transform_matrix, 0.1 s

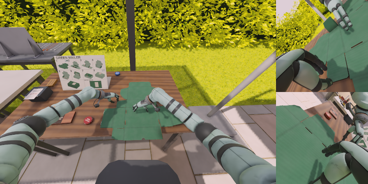R 479 -21 38, 0 1 -100, 7 100 1, 81, tips 13 -10 103, 18 89 104, 3 90 106. L 564 178 44, 11 -22 -97, -45 86 -24, 19, tips 12 -23 104, 18 -55 105, 4 -55 105. Base. Head 0 42. Camera 117 0 620, 69 0 -73, 0 -100 0
right matrix: -0.997 0.075 0.004 0.479 0.075 0.997 0.014 -0.021 -0.003 0.015 -1.000 0.038; gripper: 0.081; thumb: 0.013 -0.010 0.103; index: 0.018 0.089 0.104; middle: 0.003 0.090 0.106
left matrix: -0.887 -0.449 0.110 0.564 -0.462 0.860 -0.215 0.178 0.002 -0.242 -0.970 0.044; gripper: 0.019; thumb: 0.012 -0.023 0.104; index: 0.018 -0.055 0.105; middle: 0.004 -0.055 0.105
base: 0.000 0.000 0.000
head: 0.000 0.734

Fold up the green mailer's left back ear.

right matrix: -0.997 0.076 0.003 0.480 0.076 0.997 0.014 -0.021 -0.002 0.014 -1.000 0.037; thumb: 0.013 -0.010 0.104; middle: 0.003 0.089 0.106
left matrix: -0.887 -0.449 0.110 0.564 -0.462 0.861 -0.215 0.178 0.002 -0.241 -0.970 0.044; gripper: 0.020; middle: 0.004 -0.056 0.105
head: -0.002 0.733
